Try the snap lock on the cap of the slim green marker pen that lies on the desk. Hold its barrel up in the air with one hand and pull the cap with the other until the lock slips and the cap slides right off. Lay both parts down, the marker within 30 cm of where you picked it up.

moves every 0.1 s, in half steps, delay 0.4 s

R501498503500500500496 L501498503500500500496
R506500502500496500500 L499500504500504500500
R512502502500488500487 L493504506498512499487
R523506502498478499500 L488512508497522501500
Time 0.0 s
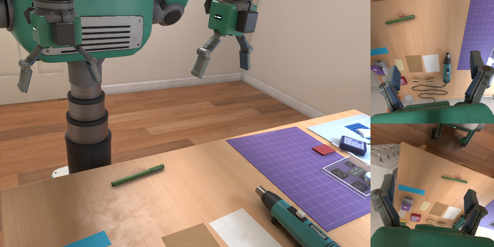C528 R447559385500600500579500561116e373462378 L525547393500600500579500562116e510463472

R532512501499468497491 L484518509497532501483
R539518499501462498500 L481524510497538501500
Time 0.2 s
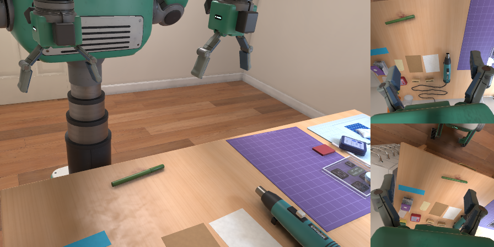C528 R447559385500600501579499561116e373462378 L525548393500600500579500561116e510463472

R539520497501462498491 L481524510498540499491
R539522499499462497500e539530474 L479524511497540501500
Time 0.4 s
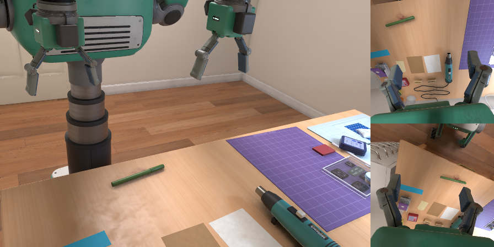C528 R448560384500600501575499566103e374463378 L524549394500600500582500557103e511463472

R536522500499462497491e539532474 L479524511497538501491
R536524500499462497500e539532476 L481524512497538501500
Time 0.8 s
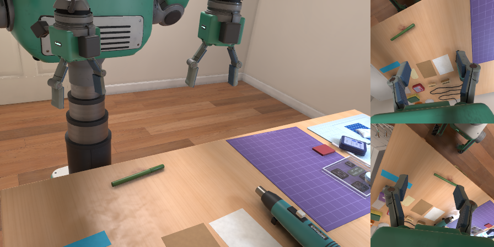C528 R456564384501600501555499584085e382467374 L520554395500600499595501532085e513463473

R529530502499460497491 L479522511496538500491
R527532501499462497500 L479522511498538499500
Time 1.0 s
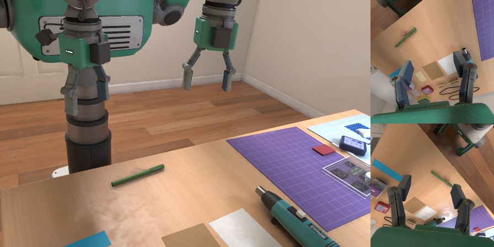C528 R459566384502600501546499589076e386470371 L518556396499600498598501522075e515463473

R525534501501462498491 L481524510498540499491
R523534500500462500500 L481524510497540501500
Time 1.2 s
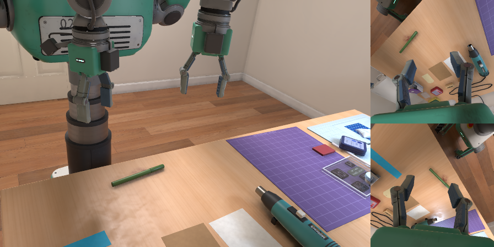C528 R464570383502600501529499596067e389473369 L515560397498600497600502503066e517464473

R519536501498462499492e527540480 L481524512497538501492
R516538502499462497500 L479524511497538501500
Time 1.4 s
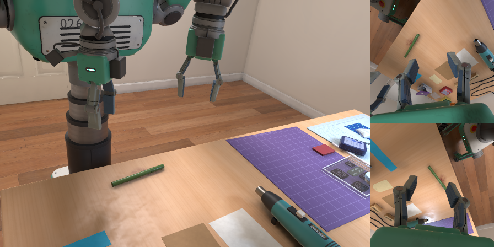C528 R466573383503600501518499598057e393476367 L514562398498600496600502493057e518464474

R515540501499462497500 L479524511497540501500
R513540500499460497500 L479522509497540501500
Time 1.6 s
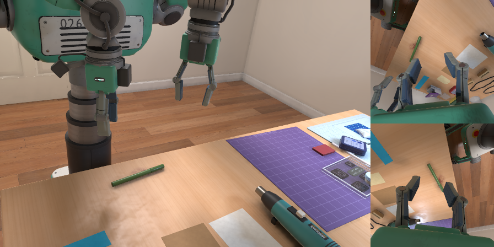C528 R469578383503600502500498600048e396479365 L511565399497600496597501474048e520465473

R510540502499460497500 L481524512497538501500
R506540502501462498500 L479524509496538500500
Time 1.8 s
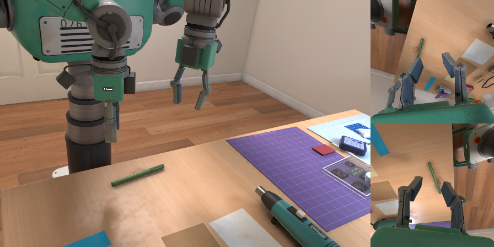C528 R471581383503600501490499599040e399483364 L510568399496600495593502464040e522467473

R504540501501462498500 L479524509496540500500
R503534503499468497500e510536484 L482520508498534499500
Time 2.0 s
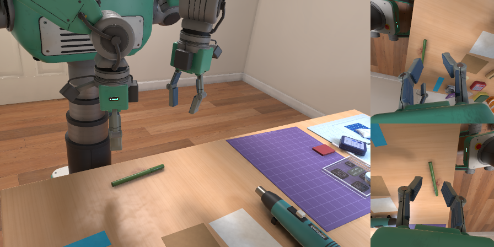C528 R473587382504600502472499596040e401487362 L507571400495600495585502448040e523468472

R501524503499478497500 L486512508498524499500
R499512502500488500500 L491506507500512500500
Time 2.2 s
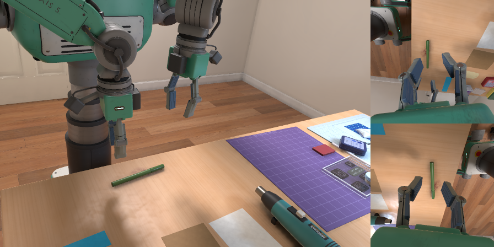C528 R474591382504600502458500591040e403490361 L505574401494600495577501436040e525470471

R499502502500494500500 L496500505500504500500
hold
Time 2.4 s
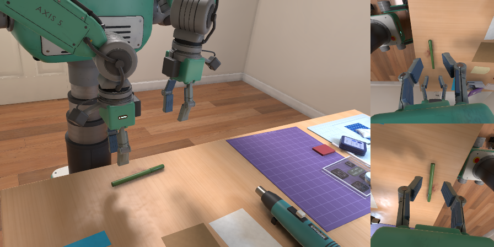C528 R474596382504600503446499584040e405494359 L503577402493600495567500426040e526471470

hold
hold
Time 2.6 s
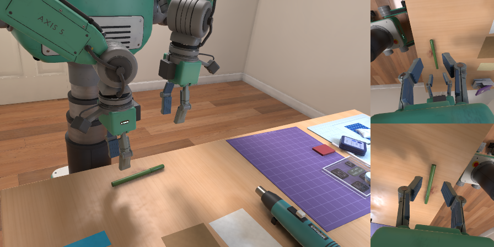C528 R475598382505600503441500580040e405497358 L501578403493600495561500421040e527472470

hold
hold
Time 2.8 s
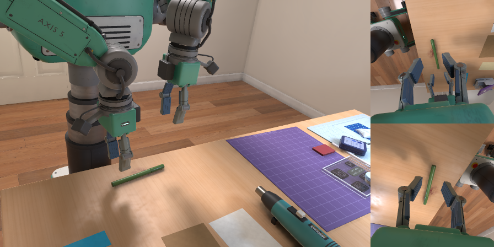C528 R475599382504600504439500579040e406497358 L501578403493600495561500420040e527472469

R499494504 L500494504
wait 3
R501500503
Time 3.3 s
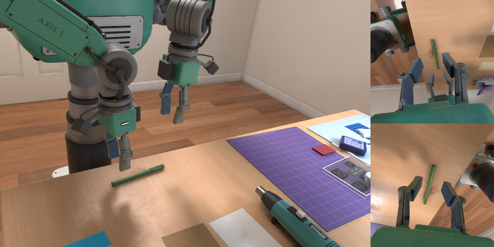C528 R475599382504600503439500579040e406497358 L501578403493600495561500421040e527472469

R503516503
R502534505
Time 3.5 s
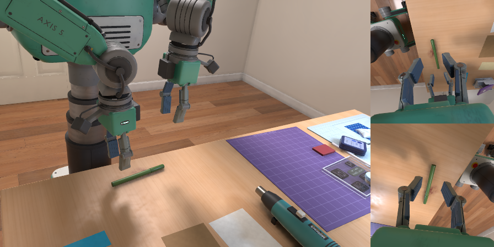C528 R475598383504600503439500579040e405497358 L501578403493600495561500421040e527472470

R502548505 L501498503
R503552503
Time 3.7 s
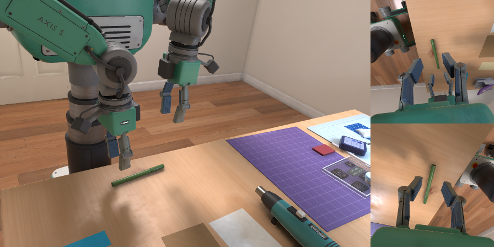C528 R475598383504600503439500579040e405497358 L501578403493600495561500421040e527472470

R503544503e522532498
R499532502e514528497
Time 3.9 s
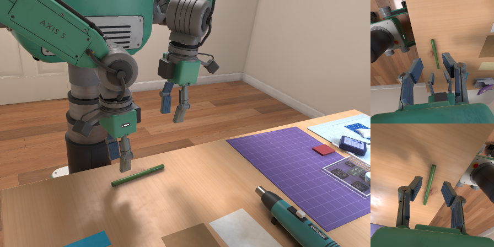C528 R475601383504600503439500579040e406498358 L501578403493600495561500421040e527472470

R499518502498500499500e510518497
R499510504 Le511508498
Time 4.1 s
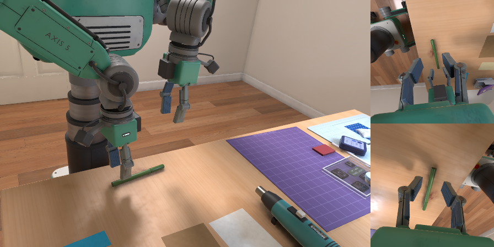C528 R475607383504600503439500579040e409500358 L501578403493600495561500421040e527472470

hold
hold
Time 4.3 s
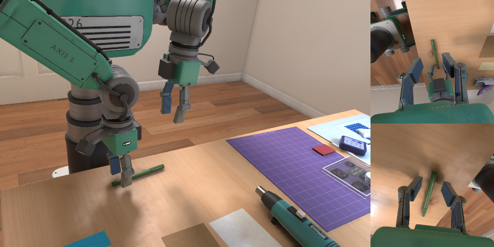C528 R476611383504600504439500579040e411503358 L501578403493600495561500421040e527472470

hold
R499500502500500500460
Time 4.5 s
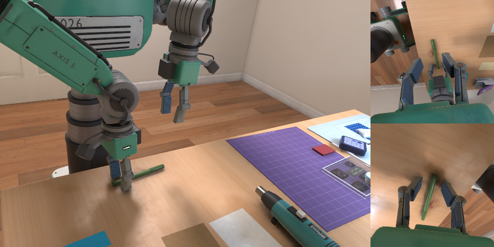C528 R475613383504600503439500579040e412505357 L501578403493600495561500421040e527472470

hold
hold
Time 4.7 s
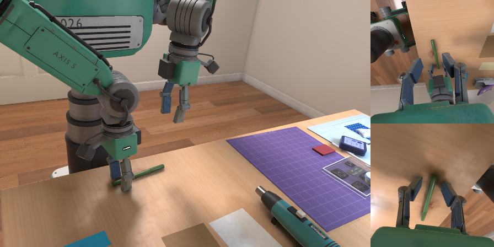C528 R475613383504600503439500579040e413505357 L501578403493600495561500421040e528473470

hold
hold
hold
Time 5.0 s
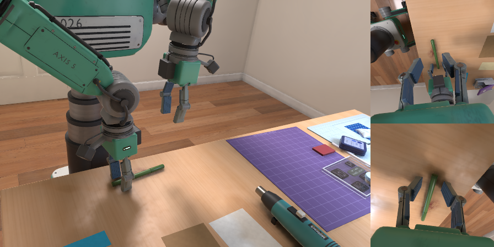C528 R475613383504600503439500579040e413505357 L501578403493600495561500421040e528473470

hold
hold
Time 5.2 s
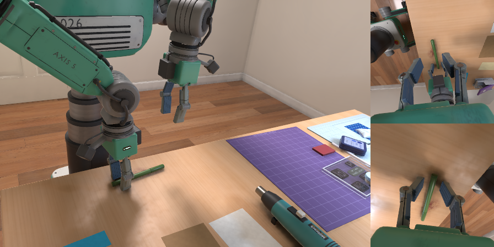C528 R475613383504600503439500579023e413505357 L501578403493600495561500421040e528473470

hold
hold
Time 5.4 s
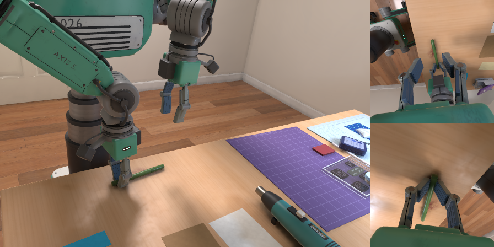C528 R475614383504600503439500579011e413505357 L501578403493600495561500421040e528473470

R499480502
R499458502
R499434502
R499424502e475466504
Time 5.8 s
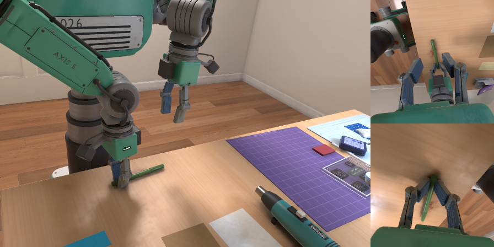C528 R475614383504600503439500579011e413505357 L501578403493600495561500421040e528473470

R499418502e470468502
R499422502e471472502
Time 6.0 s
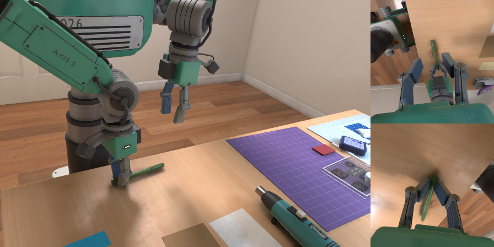C528 R475613383504600503439500579011e412505357 L501578403493600495561500421040e528473470

R500434500e480476503
R499452502e486484503
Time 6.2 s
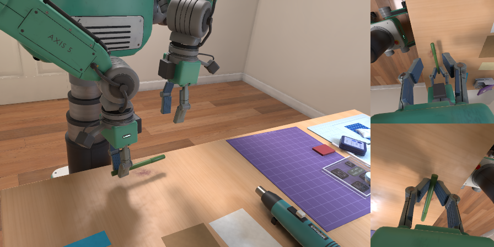C528 R475604383505600503439501579011e410500358 L501578403493600495561500421040e528473470

R501474503
hold
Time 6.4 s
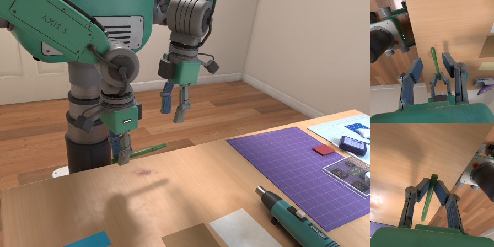C528 R475598383504600503439501579011e406496358 L501578403493600495561500421040e528473470

hold
hold
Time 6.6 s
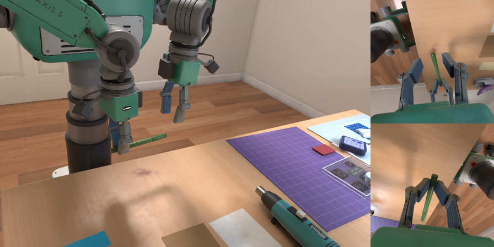C528 R475591383504600503439500579011e404493359 L501578403493600495561500421040e528473470

R499496502 L488512493
L476528483
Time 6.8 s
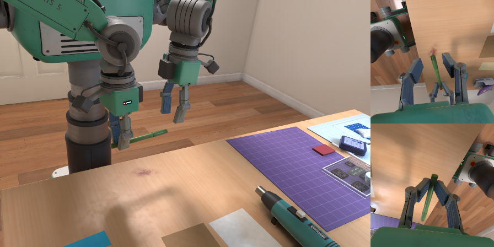C528 R475588383504600503439500579011e403492359 L501578403493600495561500421040e528473470

L476538483
L484534490497500501500
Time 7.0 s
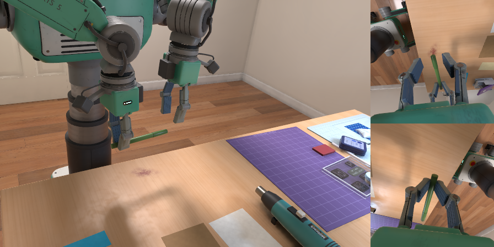C528 R475588383504600503439500579011e403492359 L501578403493600495561500421040e528473470

L492524497
L497512501
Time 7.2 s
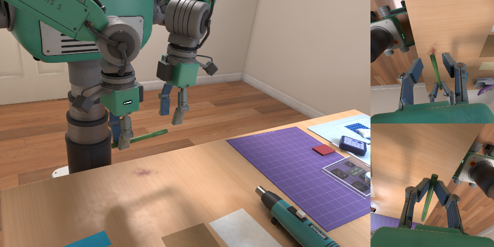C528 R475588383504600503439500579011e403492359 L500580402493600495561500421040e528473469

hold
hold
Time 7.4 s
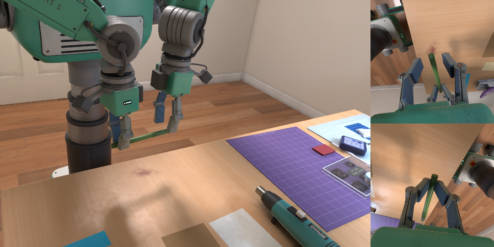C528 R475588383504600503439500579011e403492359 L497584400493600495561500421040e526476465

L500498504500500500460
hold
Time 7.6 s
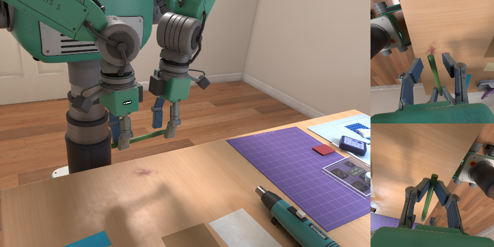C528 R475588383504600503439500579011e403492359 L497587399493600494561500421040e525477463

L499498502
L499498502
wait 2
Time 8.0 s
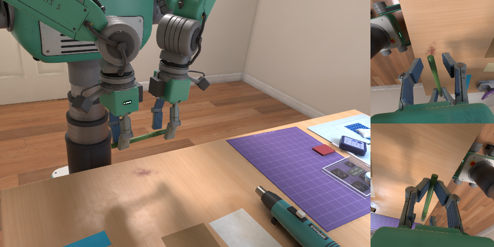C528 R475588383504600503439500579011e403492359 L497587399493600494561500421040e525478463

hold
hold
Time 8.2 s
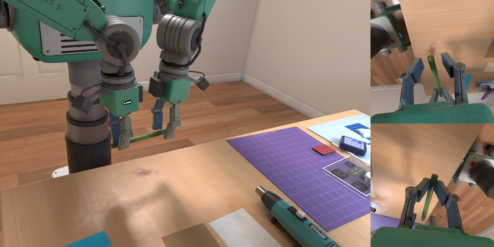C528 R475588383504600503439500579011e403492359 L497587399493600494561500421029e525478463

L504496506
L511496510
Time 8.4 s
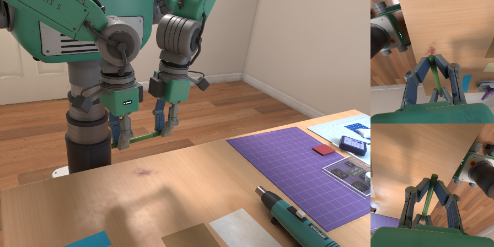C528 R475588383504600503439500580011e403492359 L497587399493600494561500421012e525478463

L520498516
L525498520
L534496530
L541496534
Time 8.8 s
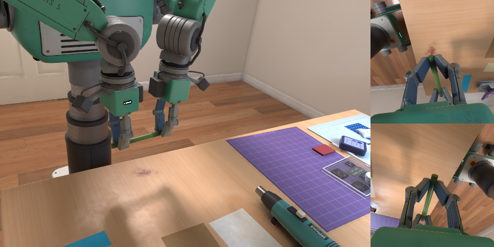C528 R475588383504600503439500579011e403492359 L497587399493600494561500421012e525478463

L540496532
L531498526
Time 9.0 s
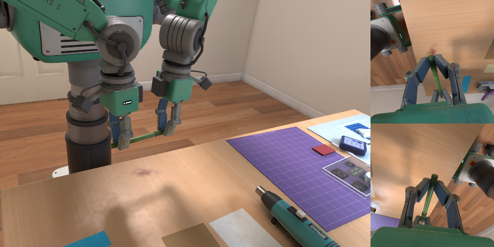C528 R475588383504600503439500579011e403492359 L499587401493600494561500421012e526477464

L517498517
hold
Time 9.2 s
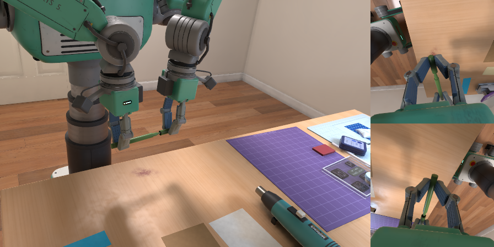C528 R475588383504600503439500579011e403492359 L502587403493600494561500421012e528476466

hold
hold
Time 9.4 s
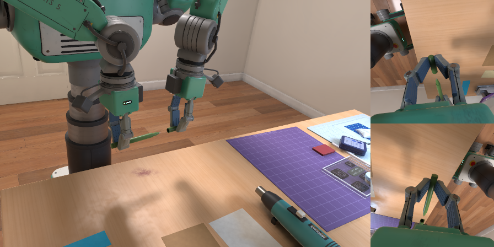C528 R475588383504600503439500579011e403492359 L507587407492600494561500421012e531476469

hold
R499522502 L499522502
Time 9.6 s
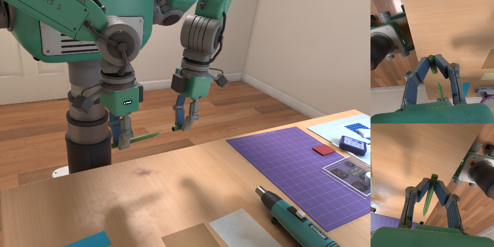C528 R475588383504600503439500579011e403492359 L509587408492600494561500421012e533475471

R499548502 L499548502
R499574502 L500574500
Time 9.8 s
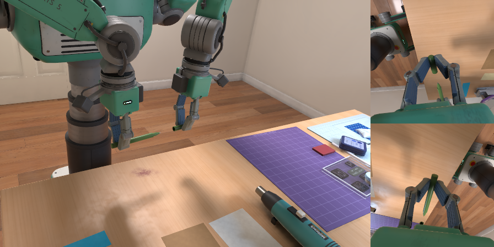C528 R475588383504600503439500579011e403492359 L509587408493600494561500421012e533475471

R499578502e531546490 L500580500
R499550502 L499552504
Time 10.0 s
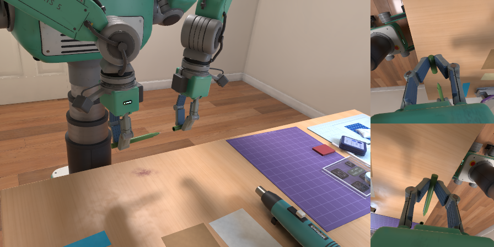C528 R475588383504600503439500579011e403492359 L509587408493600494561500421012e533475471

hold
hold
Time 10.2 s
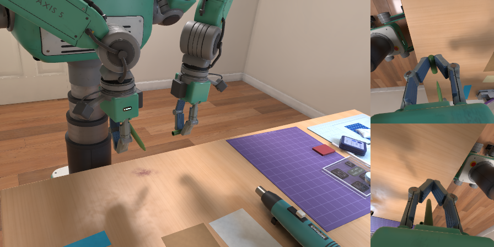C528 R475593383504600503439500579000e405494359 L509592409493600495561500421012e532478468

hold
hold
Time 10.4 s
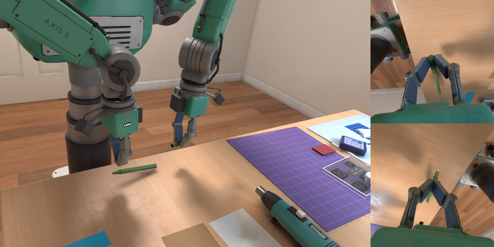C528 R475602383504600503439500579000e408498358 L509601408492600495561501421012e532482463

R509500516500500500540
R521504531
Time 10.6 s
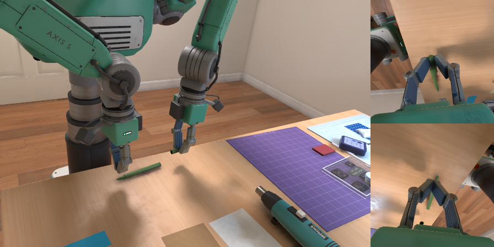C528 R476604383504600503439500579000e409500358 L509604408492600494561500421012e531483462

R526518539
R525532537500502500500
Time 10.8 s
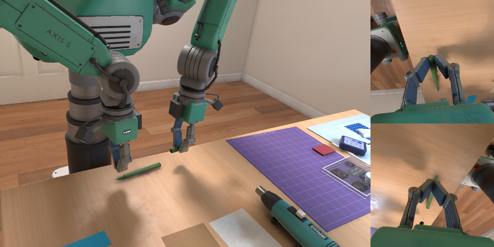C528 R475604383504600503439500579000e409500358 L509603409493600494561500421012e531483462

R516536525
R506532513e521528501
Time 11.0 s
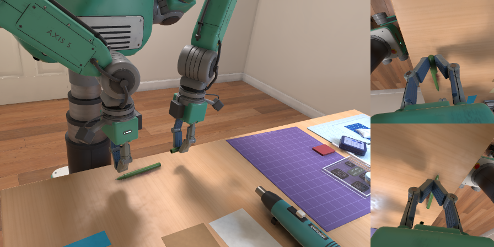C528 R476604384504600503439500579000e410500358 L509603408493600494561500421012e531483462

R500522504
R499510502
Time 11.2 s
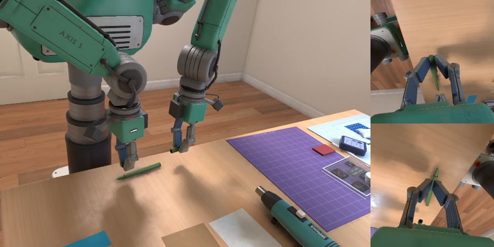C528 R479606388504600503439500579014e414500360 L509603409493600494561500421012e531483462

hold
R499498502
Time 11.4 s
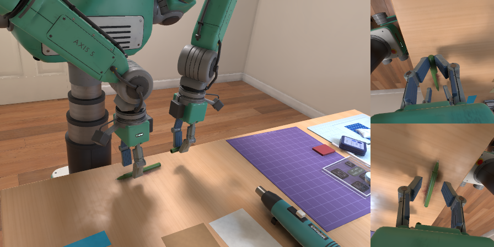C528 R481610391504600503440500580040e419503362 L509603409493600494561500421012e531483462

R499498502500500500460
hold
